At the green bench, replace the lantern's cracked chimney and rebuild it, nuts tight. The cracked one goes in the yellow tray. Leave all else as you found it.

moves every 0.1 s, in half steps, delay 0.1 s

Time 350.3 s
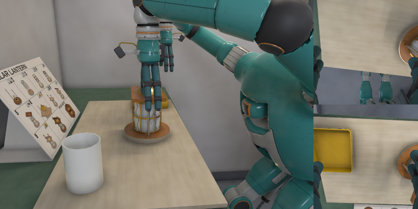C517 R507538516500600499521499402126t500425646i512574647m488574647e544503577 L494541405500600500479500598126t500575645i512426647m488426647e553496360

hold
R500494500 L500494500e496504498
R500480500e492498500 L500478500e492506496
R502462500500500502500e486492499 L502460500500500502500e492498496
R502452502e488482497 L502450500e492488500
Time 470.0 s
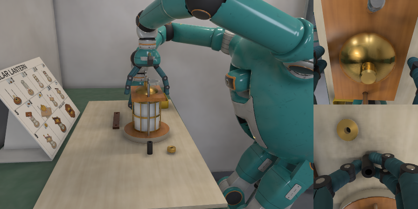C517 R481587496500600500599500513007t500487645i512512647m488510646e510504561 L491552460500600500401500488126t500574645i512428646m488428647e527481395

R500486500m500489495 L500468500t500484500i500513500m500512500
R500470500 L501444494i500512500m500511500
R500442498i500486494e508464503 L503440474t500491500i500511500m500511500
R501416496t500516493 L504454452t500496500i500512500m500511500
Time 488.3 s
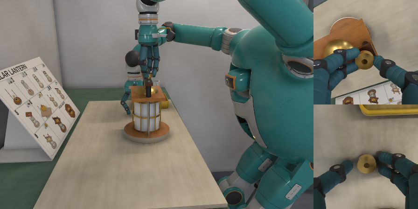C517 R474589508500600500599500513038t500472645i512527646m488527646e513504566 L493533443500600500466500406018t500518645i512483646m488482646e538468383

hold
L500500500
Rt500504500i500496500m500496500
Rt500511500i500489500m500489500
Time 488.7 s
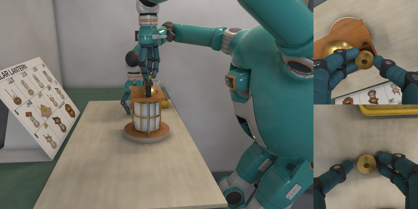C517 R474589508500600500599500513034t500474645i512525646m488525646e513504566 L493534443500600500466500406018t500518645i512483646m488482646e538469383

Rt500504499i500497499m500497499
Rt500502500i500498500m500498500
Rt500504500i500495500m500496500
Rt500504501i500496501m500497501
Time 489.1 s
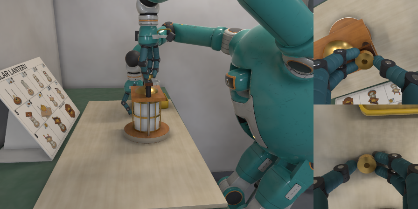C517 R474589508500600500599500513025t500479645i512521646m488521646e513504566 L493534443500600500466500406018t500518645i512483646m488482646e538469383

Rt500504500i500496500m500496500
Rt500503499
Rt500510496i500492497m500494498
Rt500516493i500488495m500489496
Rt500517493i500486495m500488496
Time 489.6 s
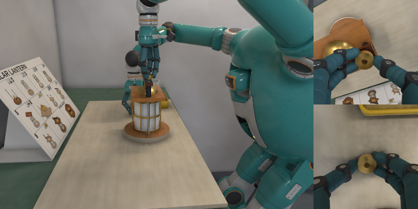C517 R474589508500600500599500513020t500481645i512519647m488518646e513504566 L493534443500600500466500406018t500518645i512483646m488482646e538469383

Ri500486495m500488496
Rt500514495i500488496m500490497
Rt500511496i500490496m500492497
hold
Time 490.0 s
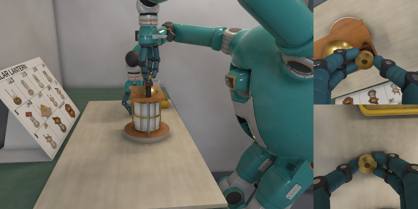C517 R474589508500600500599500513019t500482645i512518646m488517646e513504566 L493534443500600500466500406018t500518645i512483646m488482646e538469383

R500498500
R500490500i500490497
R500476500
R500454500
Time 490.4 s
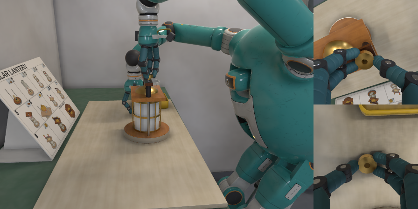C517 R474586508500600500599500513019t500482645i512519646m488517646e513503567 L493534443500600500466500406018t500518645i512483646m488482646e538469383

R500434500
R498420500
R498414502
R500412500
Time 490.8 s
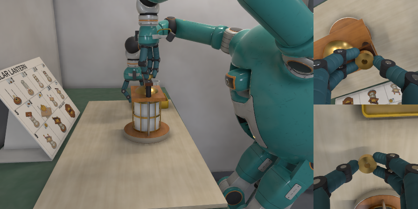C517 R473570508500600500599500513019t500482645i512519646m488517646e515496568 L493534443500600500466500406018t500518645i512483646m488482646e538469383

R500410498500494498500e510458499
R504402488500464498500
R509400479500430500500
R512418471500408500500
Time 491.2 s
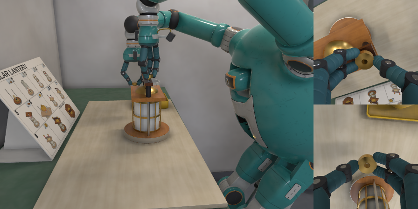C517 R475549506500600500592500539019t500482645i512518646m488517646e517488567 L493534443500600500466500406018t500518645i512483646m488482646e538468383

R512436469500398500500t500513495i500488496m500491497
R514452470500394498500t500515494i500487495m500489496e495486479
R514458470500394498500t500516493i500485495m500488496e495484477
R514464468500394500500
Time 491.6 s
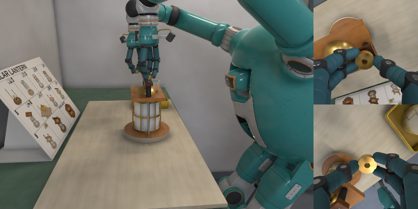C517 R478536498500600500530500596018t500482645i512518646m488517646e516485563 L493534443500600500466500406018t500518645i512483646m488482646e538469383

R514472468500394500500
R514480470500392500500
R514482470500394500500
R514482470500394500500
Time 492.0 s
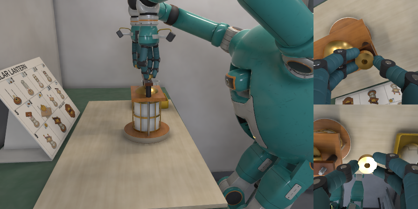C517 R481532492500600500461500592018t500482645i512518646m488517646e514485558 L493534443500600500466500406018t500518645i512483646m488482646e538469383

R514482470500396498500e491498475
R514484470500394498500e491498475 Le504494502
R514482470500394500500e491500475
R514480468498394500500e491504477
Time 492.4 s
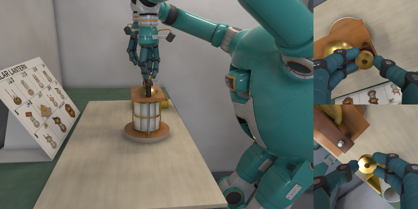C517 R484528485500600500404500528018t500482645i512518646m488517646e512485553 L493534443500600500466500406018t500518645i512483646m488482646e538468383

R514482468500394498500e491502473
R514484470500394500500
R514484470500398500500e499486476
R511484475500412500500e501480476
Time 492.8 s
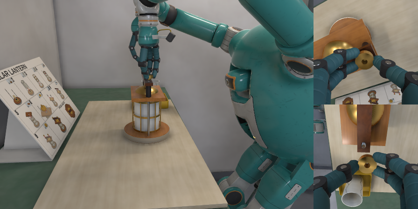C517 R487524478500600500412500453018t500482645i512518646m488517646e510485547 L493534443500600500466500406018t500518645i512483646m488482646e538468383

R508488481500436500500
R505496491500464498500
Rt500513495i500487496m500490497
Rt500511496i500489496m500492497
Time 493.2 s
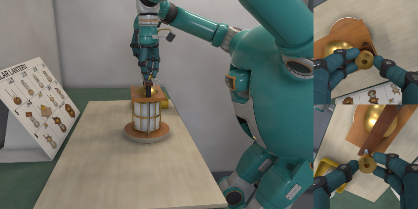C517 R488523476500600500425500434018t500482645i512518647m488517646e510484545 L493534443500600500466500406018t500518645i512483646m488482646e538468383

hold
R500504500
R500520502
R500536502
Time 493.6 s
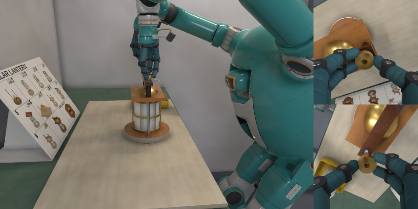C517 R488526476500600500424500435019t500482645i512518646m488517646e510485545 L493534443500600500466500406018t500518645i512483646m488482646e538468383

R500538502
R500530502
R502524500
R502518500
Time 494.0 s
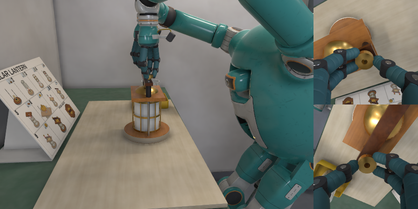C517 R488532476500600500424500435019t500482645i512518646m488517646e509488547 L493534443500600500466500406018t500518645i512483646m488482646e538468383

R500508500
hold
R500500500
hold
Rt500513495i500488496m500491497 Lt500483493i500515494m500515494
R500504500t500517493i500485494m500488496 L500504500t500478490i500519492m500519492
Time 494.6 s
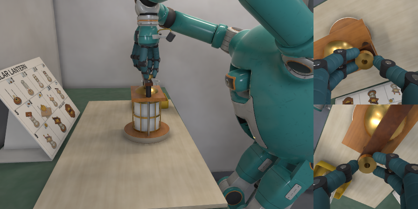C517 R488533476500600500424500435018t500482645i512518646m488517646e509489547 L493534443500600500466500406018t500518645i512483646m488483646e538468383

R500508500t500518493i500484494 L500508500t500477489
R500508500m500487496 L500508500t500476489i500519492m500519492
R500504500 L500504500
R500504500
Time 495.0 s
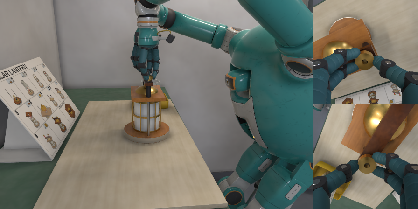C517 R488534476500600500424500435018t500482645i512518646m488517646e509489547 L493535443500600500466500406017t500518645i512484646m488483646e538468383

R500504500500508500500t500520491i500482493m500486494 L500504500500508500500
R500504500500548500500t500523489i500481492m500484493 L500504500500546500500
R502504498500592500500t500525487i500479491m500482492e504484501 L498502500500588500500
R500504498500614500500t500525488m500483493 L498502500500610500500
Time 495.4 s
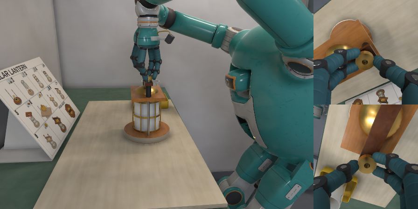C517 R488534476500600500403500475017t500482645i512518646m488516646e509488547 L493535443500600500429500429017t500518645i512484646m488483645e537470382

R500504498500620500500 L498504500500614502500
R500504498500620500500e506482499 L498502500500612502500
R498504498500620500500 L500502500500614500500
R498504498500618500500 L500504502500614500500e493518495
